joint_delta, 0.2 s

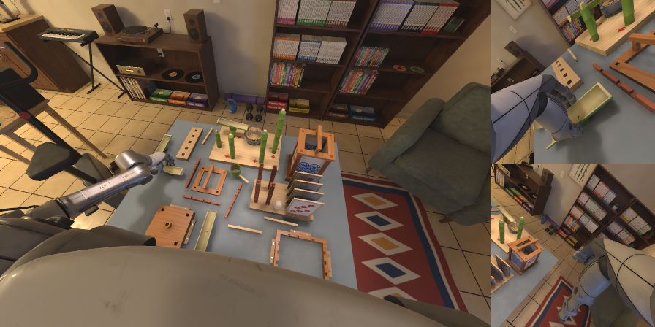R joints 9 93 29 128 96 -86 33, 472 -439 590, 0 0 -100, 99 17 0, 104, tips 9 -10 133, 25 112 135, 6 113 135, -11 113 131. L joints -4 61 -28 99 35 -33 29, 501 510 42, 0 0 -100, -100 9 0, 34, tips 14 -23 134, 25 -73 135, 7 -74 135, -11 -76 131. Torso joints 864. Base. Head 12 55. Camera 124 15 772, 56 12 -82, 21 -98 0

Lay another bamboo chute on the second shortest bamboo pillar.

R500499501500500500500500t500500500i500500500m500500500r500500500 L497508505513502494505485t503475494i499513496m500508497r500502500 B500500500 E500500
